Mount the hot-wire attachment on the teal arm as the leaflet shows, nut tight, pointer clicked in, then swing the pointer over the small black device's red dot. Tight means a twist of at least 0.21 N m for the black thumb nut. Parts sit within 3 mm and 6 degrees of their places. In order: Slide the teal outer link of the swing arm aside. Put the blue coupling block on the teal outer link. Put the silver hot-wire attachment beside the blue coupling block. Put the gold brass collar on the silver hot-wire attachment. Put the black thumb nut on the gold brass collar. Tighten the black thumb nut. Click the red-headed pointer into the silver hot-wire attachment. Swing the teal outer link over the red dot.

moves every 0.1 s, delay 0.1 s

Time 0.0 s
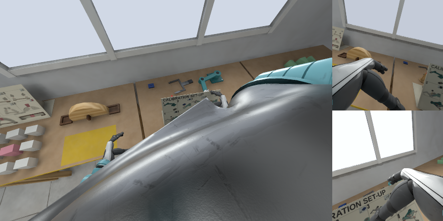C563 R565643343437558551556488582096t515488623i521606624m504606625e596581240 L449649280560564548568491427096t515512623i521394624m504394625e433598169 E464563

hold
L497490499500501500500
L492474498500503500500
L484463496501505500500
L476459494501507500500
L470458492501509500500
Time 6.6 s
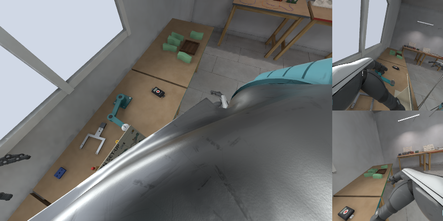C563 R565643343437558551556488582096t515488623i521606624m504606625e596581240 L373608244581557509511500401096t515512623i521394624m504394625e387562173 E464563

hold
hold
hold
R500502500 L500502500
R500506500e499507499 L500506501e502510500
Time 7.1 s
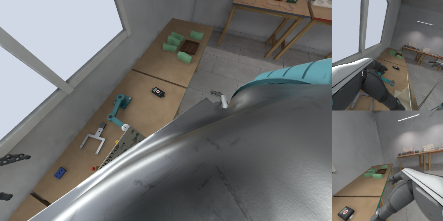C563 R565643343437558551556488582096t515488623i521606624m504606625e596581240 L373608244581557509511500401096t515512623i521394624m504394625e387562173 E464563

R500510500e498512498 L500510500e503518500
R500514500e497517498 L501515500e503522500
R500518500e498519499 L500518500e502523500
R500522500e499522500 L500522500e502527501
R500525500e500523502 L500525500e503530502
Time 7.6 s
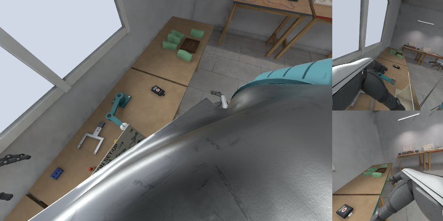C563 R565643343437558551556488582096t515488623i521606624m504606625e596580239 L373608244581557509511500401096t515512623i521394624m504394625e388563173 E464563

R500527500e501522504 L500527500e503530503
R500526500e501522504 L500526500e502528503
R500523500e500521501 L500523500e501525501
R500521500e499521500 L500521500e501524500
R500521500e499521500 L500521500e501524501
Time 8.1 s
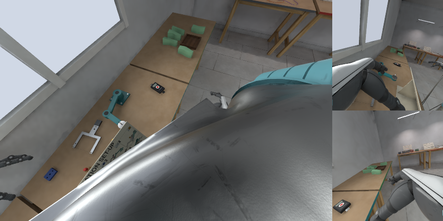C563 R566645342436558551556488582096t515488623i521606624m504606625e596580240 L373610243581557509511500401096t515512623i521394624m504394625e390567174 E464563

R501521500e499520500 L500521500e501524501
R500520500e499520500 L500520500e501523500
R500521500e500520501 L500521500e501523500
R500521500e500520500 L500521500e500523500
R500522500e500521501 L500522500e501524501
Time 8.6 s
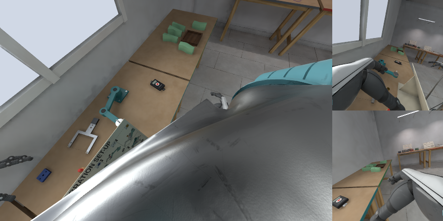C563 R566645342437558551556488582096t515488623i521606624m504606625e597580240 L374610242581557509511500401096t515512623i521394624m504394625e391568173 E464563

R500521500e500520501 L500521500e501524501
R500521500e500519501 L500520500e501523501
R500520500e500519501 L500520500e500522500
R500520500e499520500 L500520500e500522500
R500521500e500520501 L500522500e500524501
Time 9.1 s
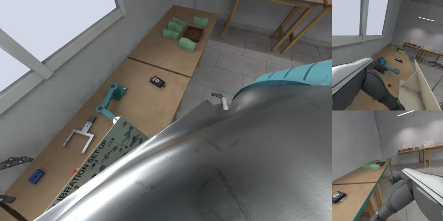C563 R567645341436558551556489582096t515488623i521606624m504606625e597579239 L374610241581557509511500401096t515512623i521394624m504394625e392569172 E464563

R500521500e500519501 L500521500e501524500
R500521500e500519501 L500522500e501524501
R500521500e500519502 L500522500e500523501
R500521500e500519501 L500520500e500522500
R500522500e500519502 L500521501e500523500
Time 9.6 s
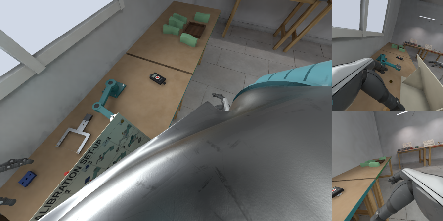C563 R568644339436558551556488582096t515488623i521606624m504606625e598578238 L376610240581557509511500401096t515512623i521394624m504394625e394571171 E464563

R500521500e500519501 L500521500e501524501
R500521500e500518502 L500522500e501524501
R500521500e500518502 L500521500e501523501
R500521500e500518502 L500520500e501523501
R500520500e500518502 L500520500e501524501
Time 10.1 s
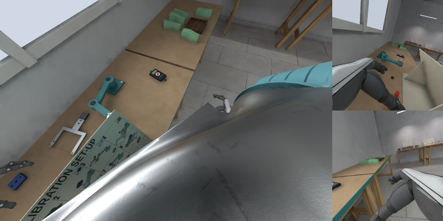C563 R570645337437558551556488582096t515488623i521606624m504606625e600577237 L377610238581557509511500401096t515512623i521394624m504394625e395572169 E464563

R500520500e500518502 L500521500e501524501
R500519500e499517501 L500519500e501524500
R500516500e499516499 L500515500e501523499
R500512500e499512499 L500511500e501519499
R500507500e499507499 L500507500e502513501
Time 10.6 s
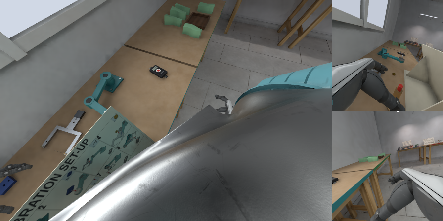C563 R571643335437558551556488582096t515488623i521606624m504606625e601575235 L379608235581557509511500401096t515512623i521394624m504394625e398573167 E464563

Le502506502
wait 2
L500501500
hold
Lm500501500
L504490501500501501500t500494501i500506501m500506500
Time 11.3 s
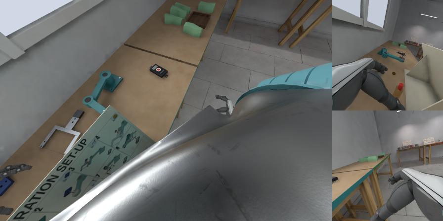C563 R572642334436558551556488582096t515488623i521606624m504606625e601575235 L379608235581557509511500401096t515512623i521394624m504394625e398575167 E464563

L510473502500503503500t500489501i500511501m500512500
L515459503501505505500t500488501i500512501m500512500
L517452504501506505500t500487500i500512500m500512500
L518450504501506504500t500488500i500511500m500512500
L518449504501506504500t500499500i500499500m500501500
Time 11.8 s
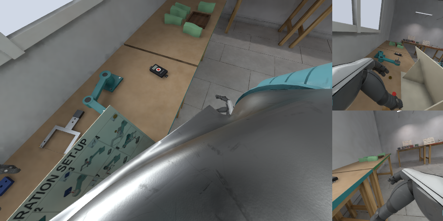C563 R572642334436558551556488582096t515488623i521606624m504606625e601575235 L384593236578562504505501400076t515499624i521408626m504407625e398570162 E464563

L519449505502506505500t500488500i500507500m500504500
L520449508502506505500t500497500i500503500m500503500
L521451512502507505500t500496500i500503500m500505500
L521454518502507505500t500498500i500502500m500501500e482468506
L519462521502506504500t501485498i500510499m500504499
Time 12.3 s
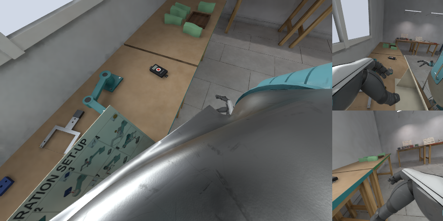C563 R572642334437558551556488582096t515488623i521606624m504606625e601575235 L394567240572570497493503400058t515489625i521416626m504416625e393560162 E464563

L516471522502505502500t499500500i500502500m500502500
L514478522502504502500t500504500i500499500
L513481523502503502500e487494524
L514482530502504502500e486520542
L516483537502505502500t500501500e486525556
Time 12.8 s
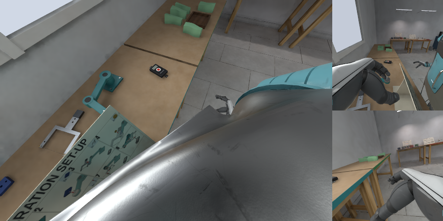C563 R572642334437558551556488582096t515488623i521606624m504606625e601575235 L403551250566574492483505402054t515488624i521418626m504418625e385546168 E464563

L518486544502505503500
L519489547502505503500
L519493550502505503500
L518498551502506503500
L517505551503506503500
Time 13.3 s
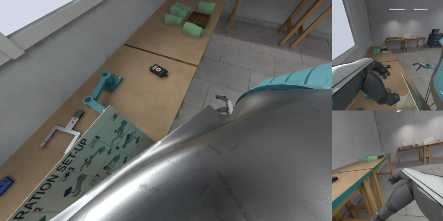C563 R572643334437558551556488582096t515488623i521606624m504606625e601575235 L412545273562578488473506404055t515488624i521418626m504418625e379554200 E464563

L516512550503506504500
L514521547503506506500
L512530543502506507500
L509539536502506507500
L506545529503506507500
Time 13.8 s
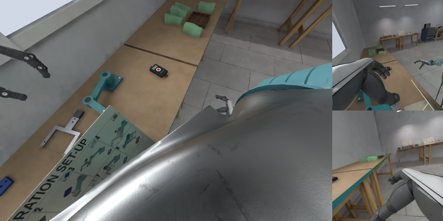C563 R572643334437558551556488582096t515488623i521606624m504606625e601575235 L420553298553583483461506408055t515488624i521418626m504418625e384555225 E464563

L503549521503506507500
L501551516502506508500
L500552513502505508500
L500553511502504507500
L500553509502504506500
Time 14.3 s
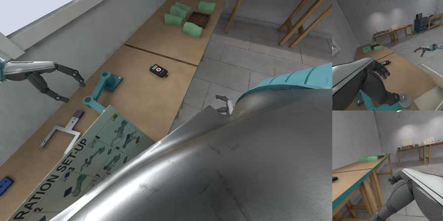C563 R572642334437558551556488582096t515488623i521606624m504606625e601575235 L421578309540590481450503413055t515488624i521418626m504418625e390563232 E464563

L500553509501504506500
L500551508501503505500
L500547506501502504500
L500538503501502503500e506509500
L500528501
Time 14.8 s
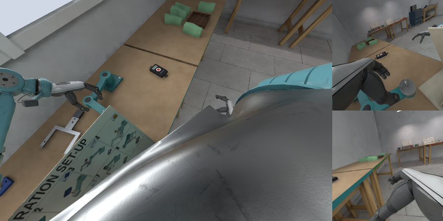C563 R572643334437558551556488582096t515488623i521606624m504606625e601575235 L421605313530593480445500417055t515488624i521418626m504418625e396571234 E464563

L500516501
hold
hold
hold
hold
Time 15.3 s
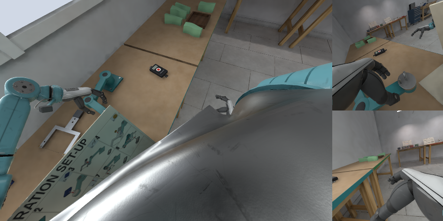C563 R572642334437558551556488582096t515488623i521606624m504606625e601575235 L421613314529594481444500417055t515488624i521418626m504418625e398573234 E464563

Le493491498
Le488484498
Le487482498
Le489483499
Le490482500
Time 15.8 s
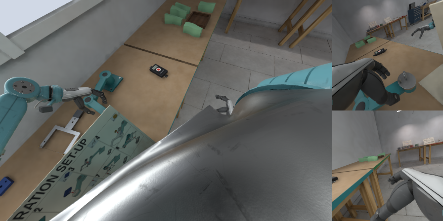C563 R572642334436558551556488582096t515488623i521606624m504606625e601575235 L421613314528594481444500417055t515488624i521418626m504418625e393566234 E464563

hold
hold
hold
L501508499e500500499
L503516499
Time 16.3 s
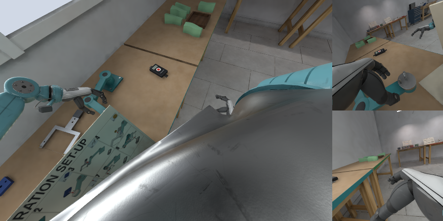C563 R572642334437558551556488582096t515488623i521606624m504606625e601575235 L421613314529594481444500417055t515488624i521418626m504418625e391563234 E464563

L503518499
L503517499
L501514499
L500511500
L500506500
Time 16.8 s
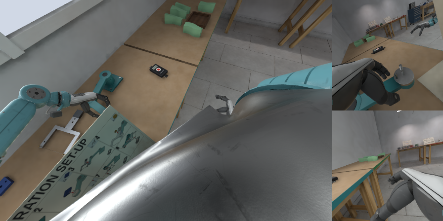C563 R572642334437558551556488582096t515488623i521606624m504606625e601575235 L422621313529594481444500417055t515488624i521418626m504418625e393566234 E464563

hold
hold
L500500500500499500500t500497500i500503500m500503500
Lt500495500i500505500m500505500
Li500505500m500505500
Lt500496500i500505500m500505500
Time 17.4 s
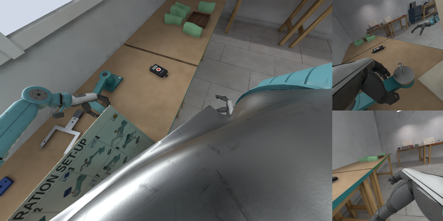C563 R572642334437558551556488582096t515488623i521606624m504606625e601575235 L422623313529594481445500417049t515485624i521422626m504421625e393567234 E464563

Lt500496500i500505500m500505500
Lt500496500i500506500m500505500
Lt500496500i500506500m500505500
Lt500496500i500506500m500505500
Lt500496500i500503500m500505500
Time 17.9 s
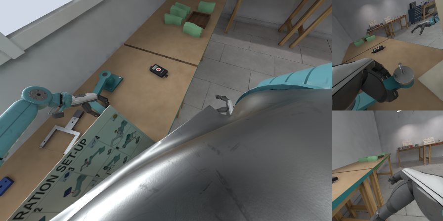C563 R572642334437558551556488582096t515488623i521606624m504606625e601575235 L422623313529594481445500417036t516480625i521429626m504429626e393567234 E464563

Lt500494499i500505499m500502499
Lt501480495i500514496m500506498
Lt503467489i499522492m500510496
Lt503464486i499525491m500512495
L501499501500499500500t503463486i499526491m500514495
L502499503500496500500
L504499507500492500500
L507499512501488500500i498524491m501512496
L507499514501487500500
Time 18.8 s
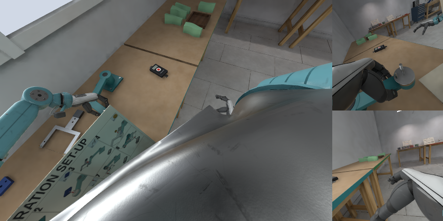C563 R572642334437558551556488582096t515488623i521606624m504606625e601575235 L423623314530594482449499414032t514479624i522433625m504432625e393567233 E464563

L506499512501489500500
L506499510501491500500
L509500508501492500500
L515500508501492500500t506461486
L522500510501490499500
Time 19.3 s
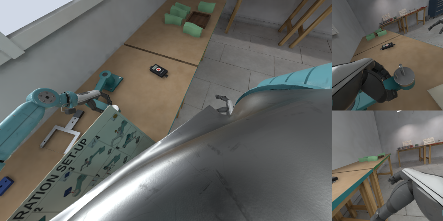C563 R572642334437558551556488582096t515488623i521606624m504606625e601575235 L427623319532594488467499406032t514479624i520433625m505432625e393567233 E464563

L527500513501487499500e503499506
L529500514501486500500
L525500513501488500500
L519500511501491499500
L512500508501495499500
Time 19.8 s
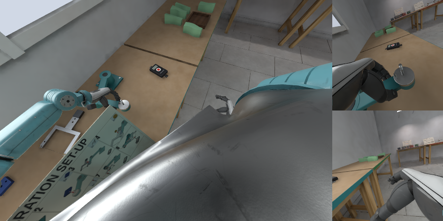C563 R572642334437558551556488582096t515488623i521606624m504606625e601575235 L437623324533594494486499401032t514479624i520433625m505432625e395567235 E464563

L507500504
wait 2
L500500500500500500500
hold
Lt507461485m500511496
hold
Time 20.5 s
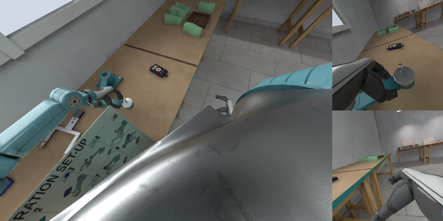C563 R572642334437558551556488582096t515488623i521606624m504606625e601575235 L440623326534594496490499401032t515479624i520433625m504432625e396568236 E464563

Lt506466489i500520494m500509497
L501500501t502485497i500509498m500504499
L502500501t500501500i499500500m501500500
L502500501501499500500t500501500i499499500m500499500
L502500501t500501500i500498500m500498500
Lt500501500i500498500m500497500
Lt501503500i500495500m500495500
L500496500t501507500i500490500m500491500
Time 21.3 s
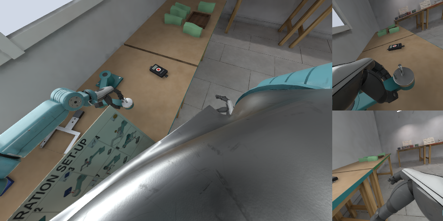C563 R572642334437558551556488582096t515488623i521606624m504606625e601575235 L440623326534594497490500400039t514483625i520430626m504429625e396568236 E464563

L500491500t501509500i501489500m500490500
L499482500t501505500
L499475500t500501500
L495466498499499499500
L490461494499497497500t500498500
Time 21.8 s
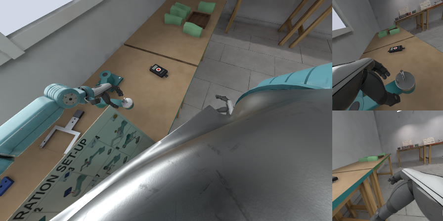C563 R572642334437558551556488582096t515488623i521606624m504606625e601575235 L440616326534594497491501400057t515490625i521419626m504418625e394565236 E464563

L478468488500493493500t500499500
L466482482500489490500
L459492478500486488500e482497461
L458496477500486488500
L459497478501486488500
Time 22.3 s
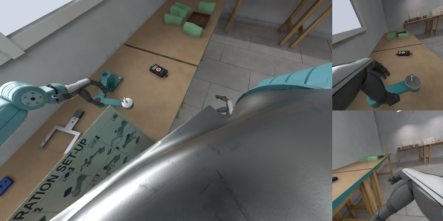C563 R572642334436558551556488582096t515488623i521606624m504606625e601575235 L428602319546589503506500400056t515489625i521418626m504418625e386561224 E464563

L460497478502487488500
L459497477503487488500
L459497477503486489500
L459497477503486489500
L460497477504486489500
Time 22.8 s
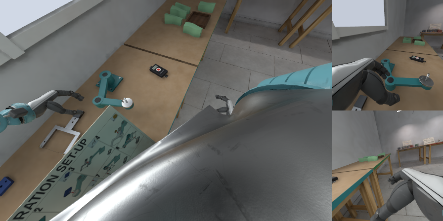C563 R572642334436558551556488582096t515488623i521606624m504606625e601575235 L407600308561577520530500405056t515489625i521418626m504418625e382561203 E464563

L460497477505486489500
L460497477505487489500
L463497479505488491500
L467498481505489492500e503496479
L479499488504492495500
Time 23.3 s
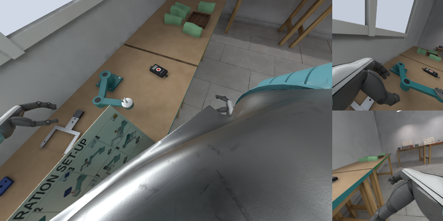C563 R572642334436558551556488582096t515488623i521606624m504606625e601575235 L386598297567562541552500415056t515489625i521418626m504418625e383560186 E464563

hold
L499500500
hold
L500500500
B498502500
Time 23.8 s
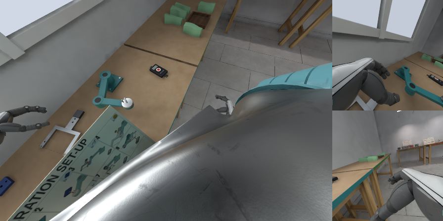C563 R572643334437558551556488582096t515488623i521606624m504606625e601575235 L381597294566557548558501419056t515489625i521418626m504418625e383559183 E464563

B489507499
B476516499
B464524498
B459527498
B461526498
